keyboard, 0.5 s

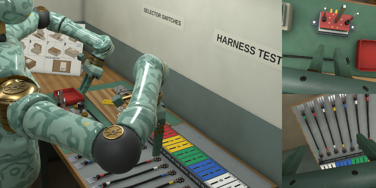R 46 530 853, 0 100 0, -48 0 87, 110. L -211 633 1411, -39 90 -19, -44 0 90, 21. Base. Camera 764, 3 41 91, 100 -6 0

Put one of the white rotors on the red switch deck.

L> d111 f45 w1 i4 q9 l7
